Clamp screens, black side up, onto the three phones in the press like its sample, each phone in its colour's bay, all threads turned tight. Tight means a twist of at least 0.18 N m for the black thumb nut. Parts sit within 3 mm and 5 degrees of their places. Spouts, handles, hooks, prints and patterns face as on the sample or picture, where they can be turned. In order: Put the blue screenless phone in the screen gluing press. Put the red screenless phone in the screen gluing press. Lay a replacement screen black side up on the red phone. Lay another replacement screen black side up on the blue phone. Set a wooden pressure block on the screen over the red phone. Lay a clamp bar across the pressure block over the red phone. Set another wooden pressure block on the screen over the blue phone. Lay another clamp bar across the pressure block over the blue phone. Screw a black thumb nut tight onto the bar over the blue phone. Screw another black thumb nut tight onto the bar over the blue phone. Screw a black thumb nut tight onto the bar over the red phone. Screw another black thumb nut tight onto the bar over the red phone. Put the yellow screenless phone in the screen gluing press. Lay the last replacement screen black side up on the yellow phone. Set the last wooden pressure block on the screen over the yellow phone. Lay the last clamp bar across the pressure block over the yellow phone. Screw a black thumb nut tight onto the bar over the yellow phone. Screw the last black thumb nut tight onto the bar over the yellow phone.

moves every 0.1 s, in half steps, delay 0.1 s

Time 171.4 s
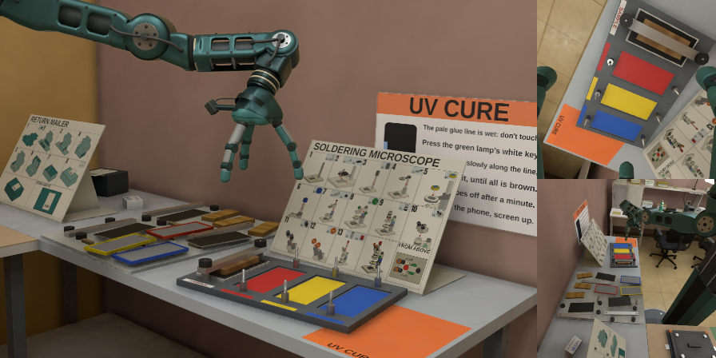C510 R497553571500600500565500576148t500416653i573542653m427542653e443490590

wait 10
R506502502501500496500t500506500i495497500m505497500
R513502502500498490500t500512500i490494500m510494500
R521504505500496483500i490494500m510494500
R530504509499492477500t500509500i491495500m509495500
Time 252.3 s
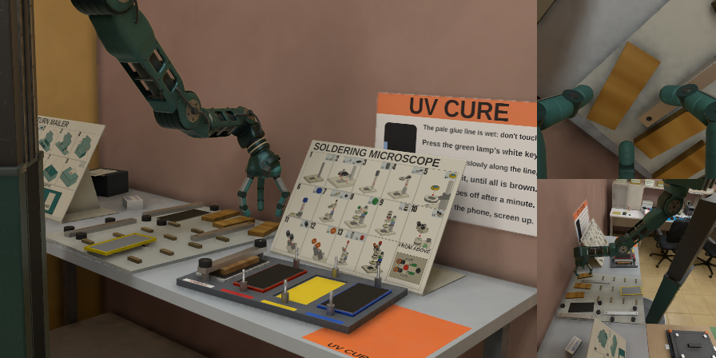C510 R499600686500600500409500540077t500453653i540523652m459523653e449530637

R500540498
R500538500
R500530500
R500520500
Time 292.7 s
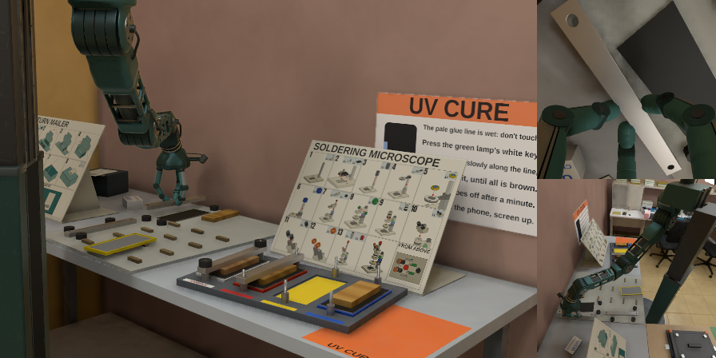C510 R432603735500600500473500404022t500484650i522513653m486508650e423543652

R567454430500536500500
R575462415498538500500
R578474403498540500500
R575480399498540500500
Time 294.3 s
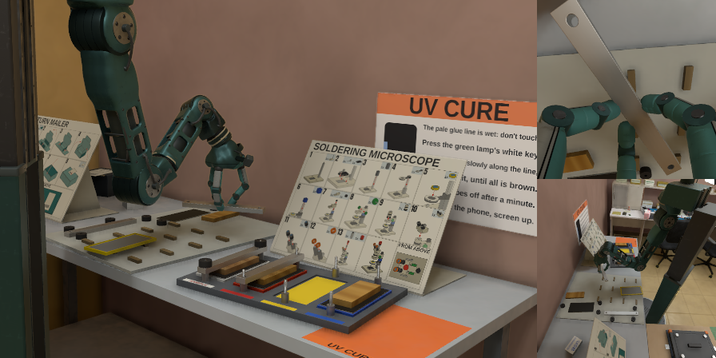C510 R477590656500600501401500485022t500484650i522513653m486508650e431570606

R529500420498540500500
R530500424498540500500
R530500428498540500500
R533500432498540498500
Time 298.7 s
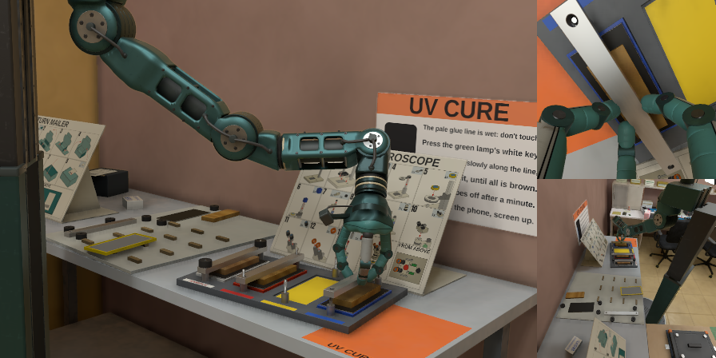C510 R548600552495600504509497600022t500484650i522513653m486508650e488537577

R500514500493500493500
R498516502495500494500
R500514502497500494500t500505498
Rt500501499i488493495m503498498
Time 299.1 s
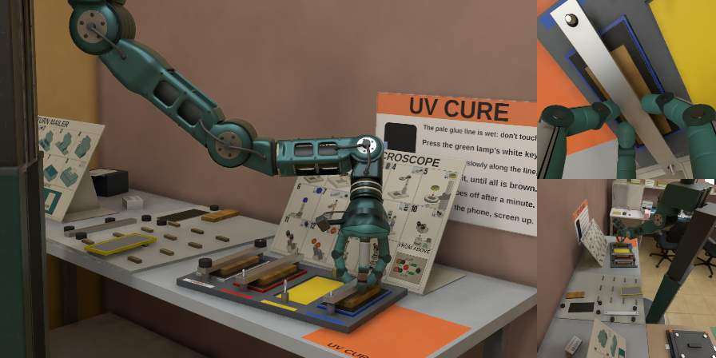C510 R549603553500600500509500600022t500484650i522513653m486508650e485542579

Rt500493501i496498498m495503501
Rt500487502i502501499m489506502
Rt500487503i503502500m488507503
Rt500491502i504502500m489506502
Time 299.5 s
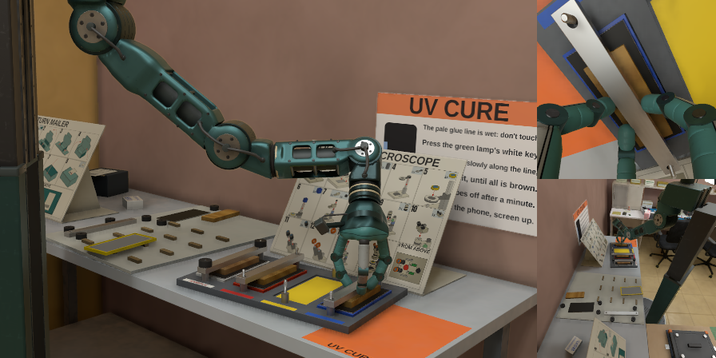C510 R549603552500600500509500600033t500475652i523513652m480511651e484542579

Rt500497501m495503501
Ri501500500m499500500
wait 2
R500490500
R498476500
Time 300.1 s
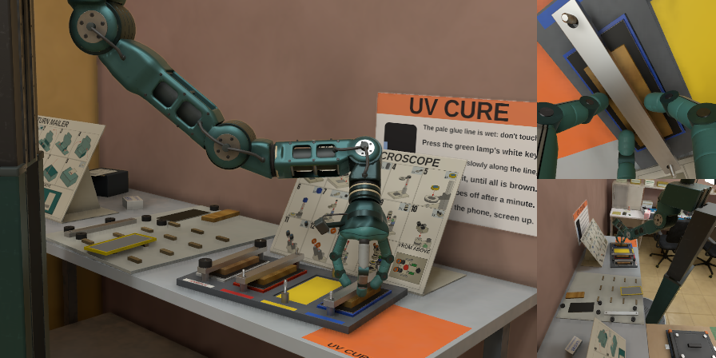C510 R549603552500600500509500600043t500470653i526515653m474515652e484542579

R497464508500494500500
R494458521500486502500t500502500i498499500m502499500
R491460543500478502500t500505498i495497498m504497498
R483466566500470500500t500502500i499499500m501499500
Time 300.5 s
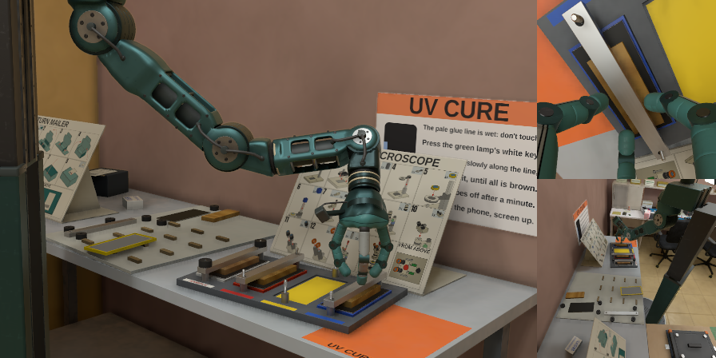C510 R548597554500600500504500600043t500470653i525515653m474515652e483543580

R475474587500464500500
R469482600500462500500
R465490602500460500500
R459494599500460502500
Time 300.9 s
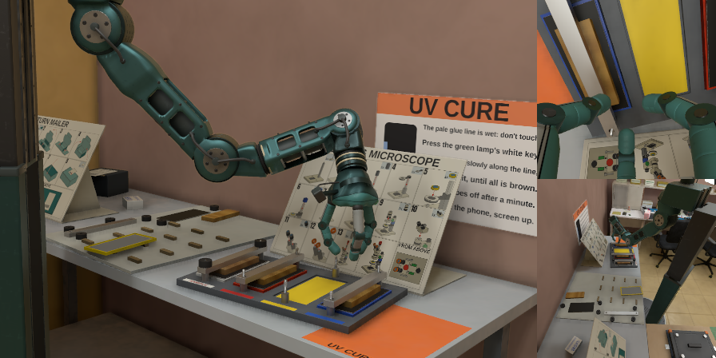C510 R543590574501600500477501597039t500472653i524514653m476514652e474553590

R454498598500460502500
R452500596502460500500
R448500592502460500500
R446500591500460502500
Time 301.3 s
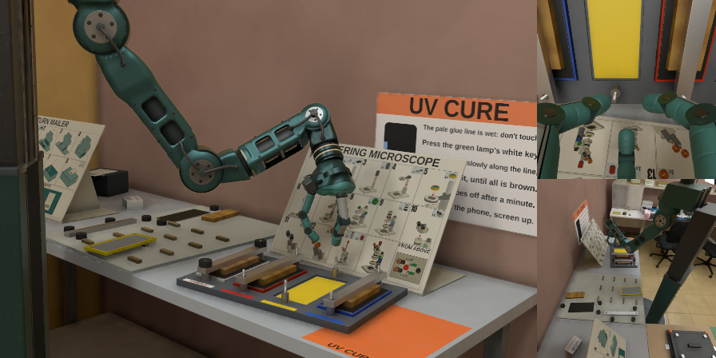C510 R533590594501600500450501586039t500472653i524514653m476514652e463560597

R443500589500460502500
R443502587500460502500
R441502581502460500500
R438502579502460500500
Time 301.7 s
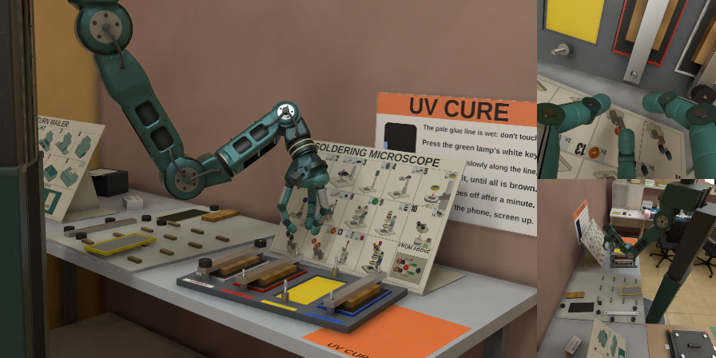C510 R523590610500600499430501571039t500472653i524514653m476514652e456563602

R436500577502460502500
R436500577500460502500
R436500574500460500500
R433502572500460500500
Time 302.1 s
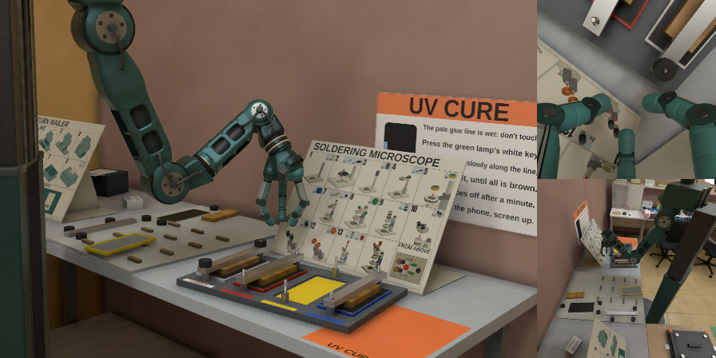C510 R508590628500600499411501545039t500472653i524514653m476514652e444567605

R433502572502460502500
R435502572502460502500
R435502570500460502500
R435502570500460500500
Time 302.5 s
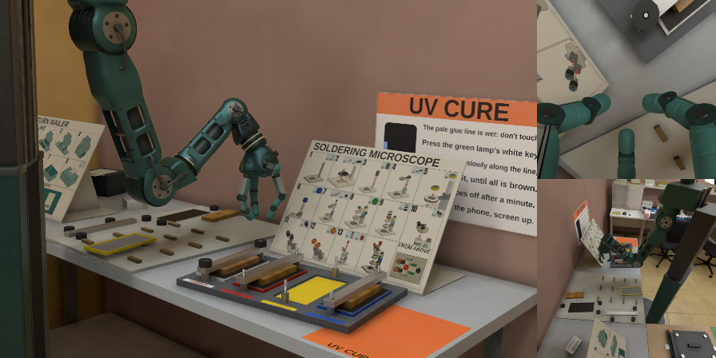C510 R494590643500600500401501517039t500472653i524514653m476514652e437568607

R435502570500460500500
R435502570502460502500
R433502570502458502500
R433502570502460502500
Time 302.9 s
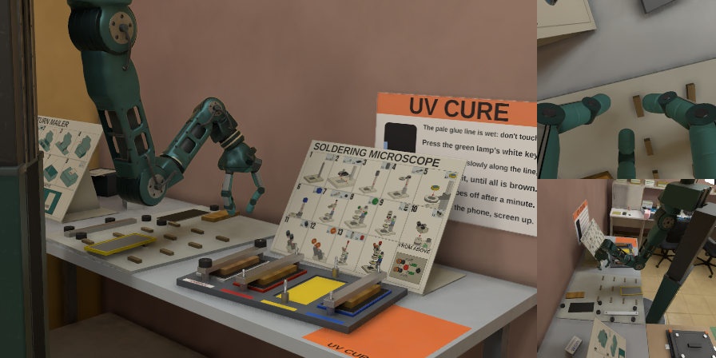C510 R482591656501600499400500492039t500472653i524514653m476514652e434569608

R431504570500460500500
R431504570500460500500
R429504568500460502500
R427504568502460502500
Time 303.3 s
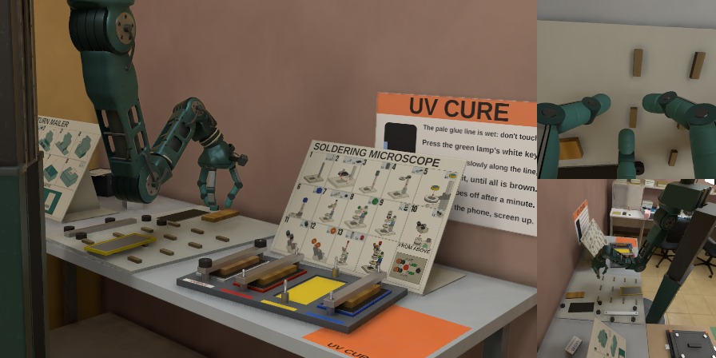C510 R466592672501600499408500460039t500472653i524514653m476514652e429568613

R425506567502460502500
R421506565502460500500
R418506563500460500500
R416508562500460502500
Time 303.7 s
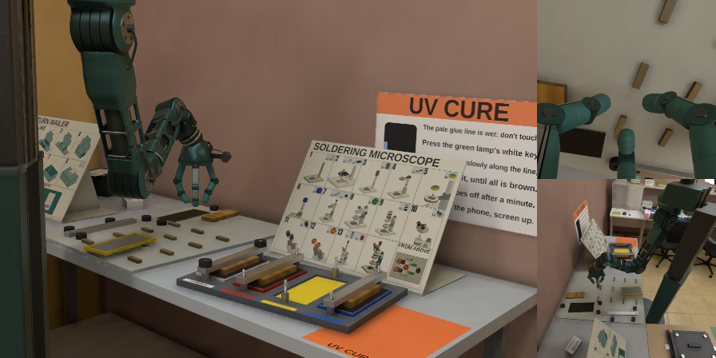C510 R452593684501600500421500438039t500472653i524514653m476514652e426567617

R412508560500460502500
R411510554502460502500
R415510548502462502500
R424512541502468500500
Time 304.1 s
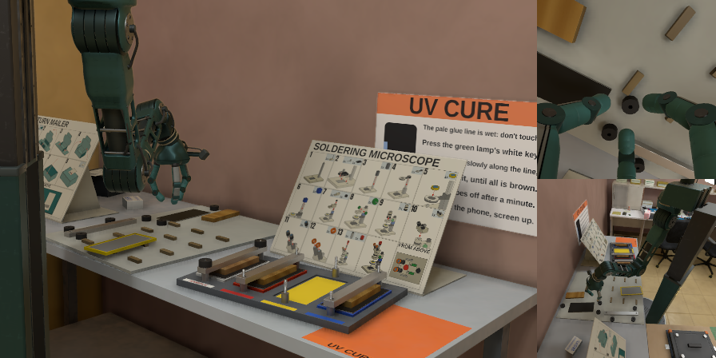C510 R432595698500600500446500416039t500472653i524514653m476514652e420564624

R435512531502474500500
R448514524500478502500
R464510516500484502500
R477508509500490500500
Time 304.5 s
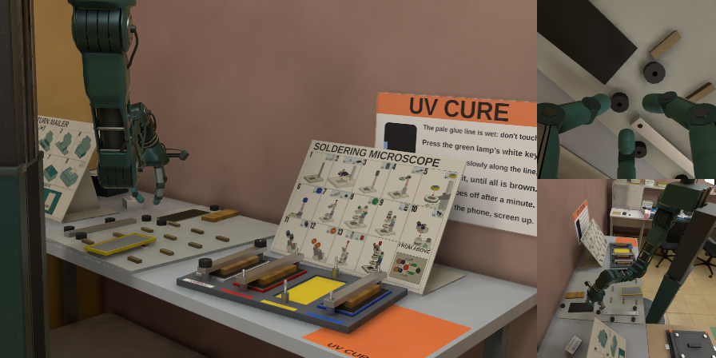C510 R420597703500600500460500408039t500472653i524514653m476514652e417563626

R488504503
R496502500
R500500500502500502500
hold
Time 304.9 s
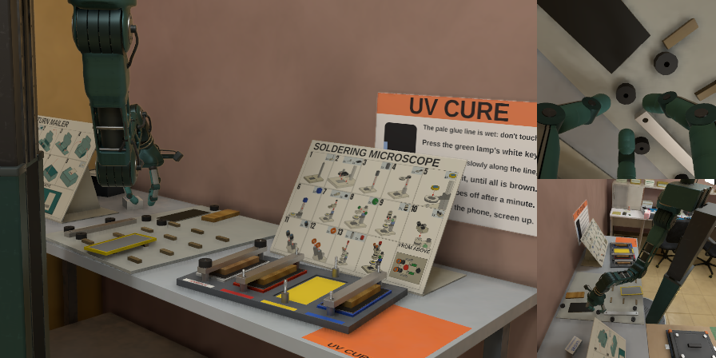C510 R417598705501600500465500406039t500472653i524514653m476514652e416563627

hold
R502506500
R502514500
R500526500
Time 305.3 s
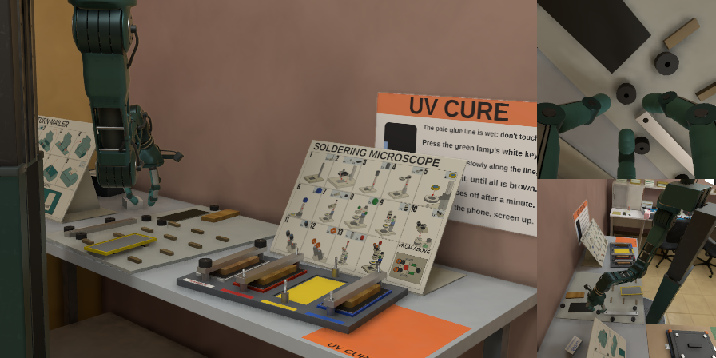C510 R417599705500600501465501406039t500472653i524514653m476514652e416563626

R500534502
R500540500
R500540500
R500532500
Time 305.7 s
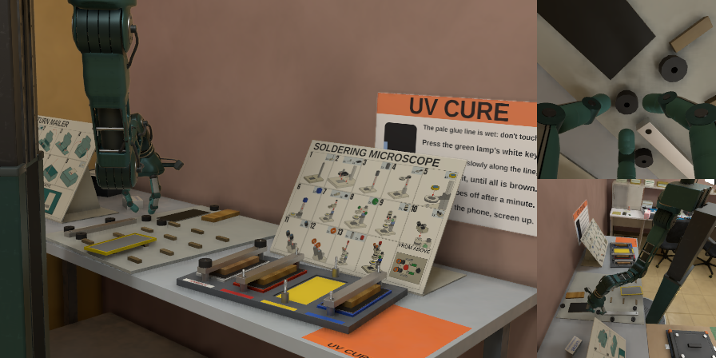C510 R417605705500600500465500406039t500472653i524514653m476514652e416564625

R500522500
hold
hold
Rt500504500i498499500m502499500
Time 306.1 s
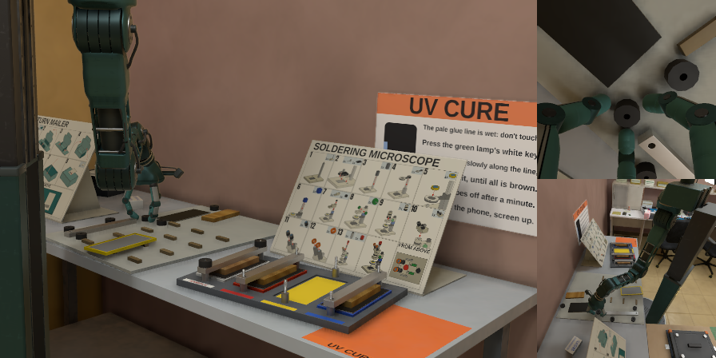C510 R417610705500600500465500406039t500472653i524514652m476514652e416564624

Rt500509500i493496500m507496500
Rt500511499i490494500m510494500
R500502498t500504498i495497498m504498498
Rt500507497i491495496m508495496
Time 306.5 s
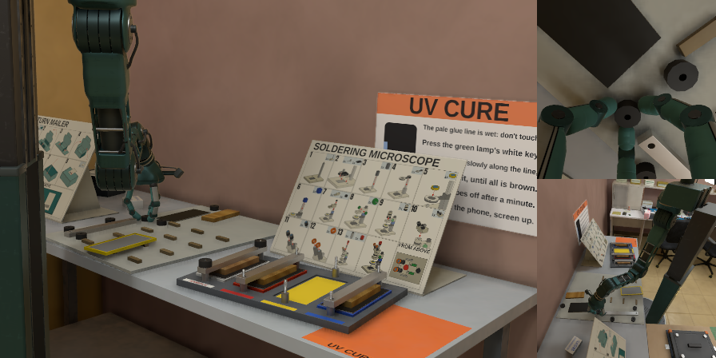C510 R417610705500600500465500406025t500481653i519511653m482511653e416564624

Rt500509496i488493494m511494494
Ri489494496
hold
hold
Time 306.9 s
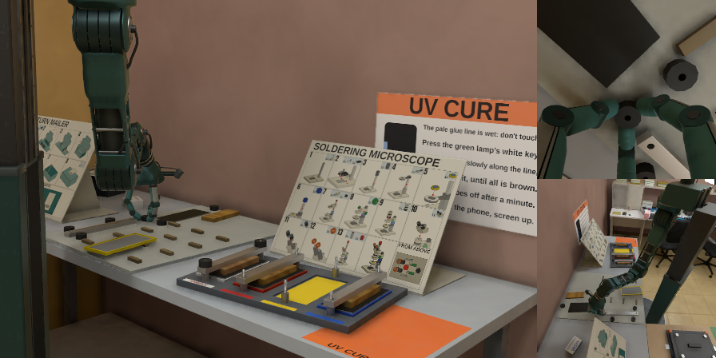C510 R417610705500600500465500406022t500482652i518510652m483510651e416564623

Ri490494495m509494496
hold
R500500502
R500490500
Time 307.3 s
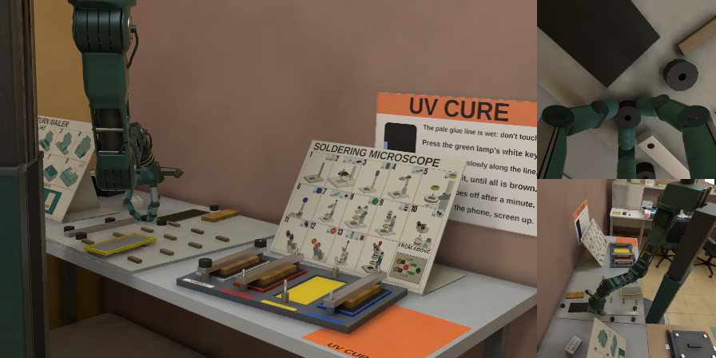C510 R417610705500600500465500406022t500482652i518510652m483510651e416564623

R502476500
R506458497500504500500
R515444492500510500500
R538440476500514500500
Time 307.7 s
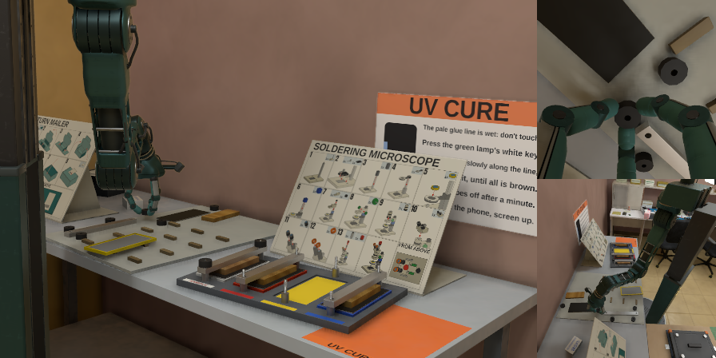C510 R419602704500600501462501408022t500482652i518510652m483510652e417564625

R562442459498518500500
R582452441498524500500
R595462427498526500500
R599476415500528500500
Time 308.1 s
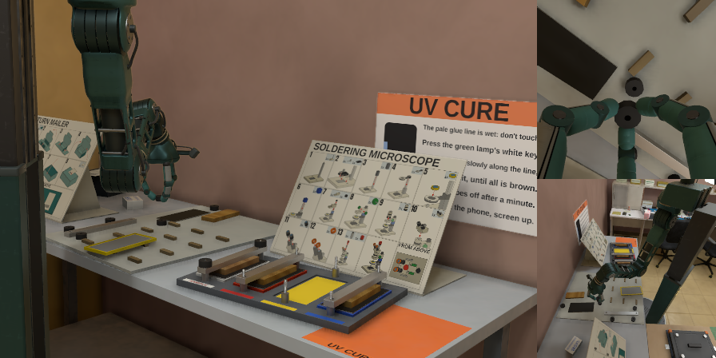C510 R432593695500600501450500414022t500482652i518510652m483510651e420565622

R597486409500528498500
R594492405498528498500
R592496403498528498500
R590500400498530500500
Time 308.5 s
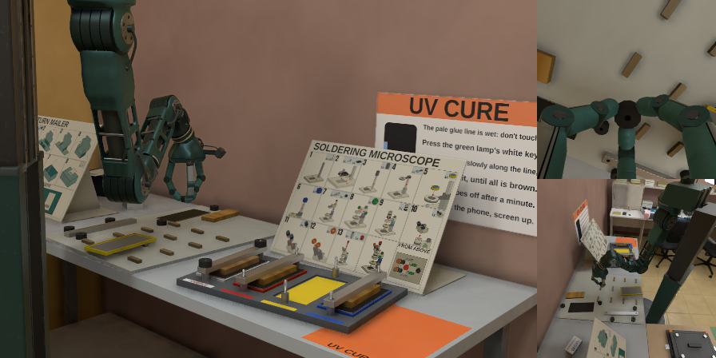C510 R451590676500600501434500425022t500482652i518510652m483510651e425569611

R588502400498532500500
R590502402498534498500
R592502403498534498500
R597502409500536498500
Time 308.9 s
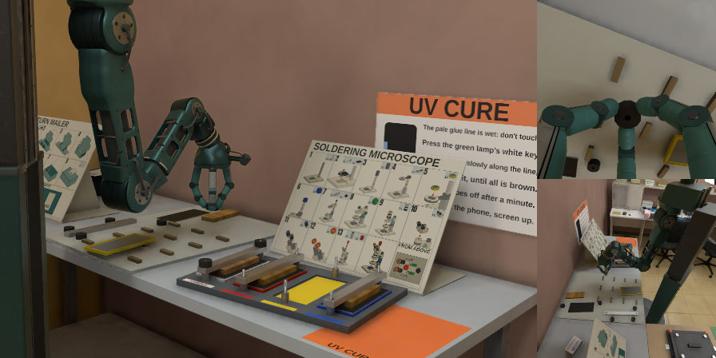C510 R470590656500600500418500443022t500482652i518510652m483510651e427571601

R601502414500536498500
R608502420498536498500
R612502425498534500500
R615502427498534498500
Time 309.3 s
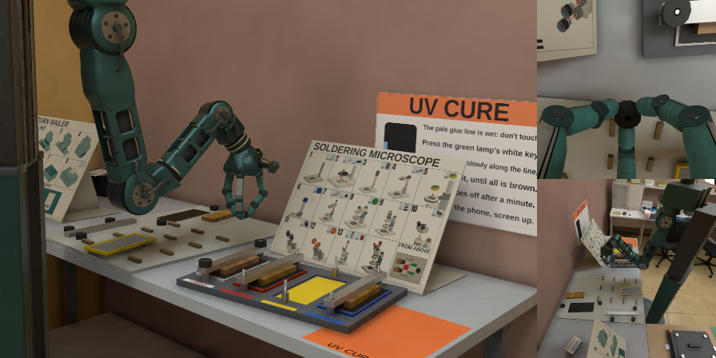C510 R491590638500600500406500465022t500482652i518510652m483510651e431571598

R613504427498532498500
R613504427500530498500
R612504425500530498500
R610502421500530498500m509493496
